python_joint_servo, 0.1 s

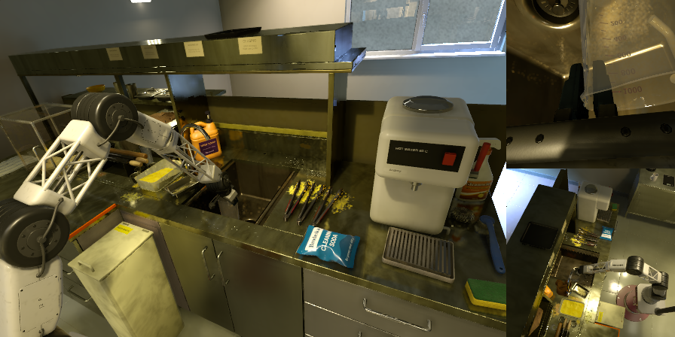R joints 10 23 28 93 -17 12 30, 921 -176 769, 41 -14 -90, 41 91 5, 9. Camera -130 -727 1620, 81 32 -49, 31 -94 -11
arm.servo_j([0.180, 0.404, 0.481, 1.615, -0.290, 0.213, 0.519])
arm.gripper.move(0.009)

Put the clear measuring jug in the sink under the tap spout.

arm.servo_j([0.181, 0.408, 0.484, 1.613, -0.291, 0.207, 0.522])
arm.gripper.move(0.000)
